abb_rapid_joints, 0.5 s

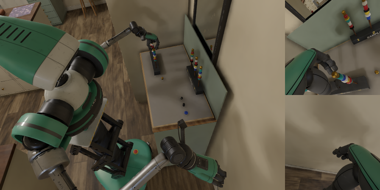R joints 70 41 -57 95 -131 83 -136, 577 -173 1158, 0 0 -100, 100 0 0, 96, tips 15 -12 123, 21 106 124, 4 106 125, -13 107 122, -28 104 102. L joints -45 37 67 113 56 -71 6, 228 633 1048, 0 -1 -100, -83 -56 0, 19, tips 15 -30 124, 24 -64 125, 6 -64 126, -10 -40 65, -21 -39 59. Torso joints 393. Base. Camera 505 -377 1865, -25 57 -78, 96 22 -14
T_ROB_R: MoveAbsJ [70.1,41.4,-57.1,95.2,-130.6,83.2,-136.2], vmax, fine, tool0;
T_ROB_R: g_MoveTo 96.0;
T_ROB_R: Set_thumb [15.0,-12.0,123.1];
T_ROB_R: Set_index [21.1,105.6,124.2];
T_ROB_R: Set_middle [4.0,106.3,125.3];
T_ROB_R: Set_ring [-12.5,106.7,121.6];
T_ROB_R: Set_little [-28.2,104.4,102.2];
T_ROB_L: MoveAbsJ [-45.0,36.6,66.5,112.7,56.3,-71.2,5.9], vmax, fine, tool0;
T_ROB_L: g_MoveTo 19.3;
T_ROB_L: Set_thumb [15.2,-29.7,124.4];
T_ROB_L: Set_index [24.2,-64.4,125.2];
T_ROB_L: Set_middle [5.8,-63.7,125.5];
T_ROB_L: Set_ring [-9.6,-40.4,65.2];
T_ROB_L: Set_little [-21.0,-39.2,58.9];
Set_torso [393.0];
Set_base [0.0,0.0,0.0];

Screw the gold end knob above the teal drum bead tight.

T_ROB_L: MoveAbsJ [-34.6,43.5,51.4,116.9,21.7,-99.4,69.4], vmax, fine, tool0;
T_ROB_L: g_MoveTo 19.6;
T_ROB_L: Set_thumb [15.0,-29.0,124.4];
T_ROB_L: Set_index [24.2,-64.3,125.2];
T_ROB_L: Set_middle [5.8,-64.3,124.7];
T_ROB_L: Set_ring [-9.7,-40.6,65.2];
T_ROB_L: Set_little [-20.7,-39.3,59.1];
Set_base [0.1,-0.2,0.0];
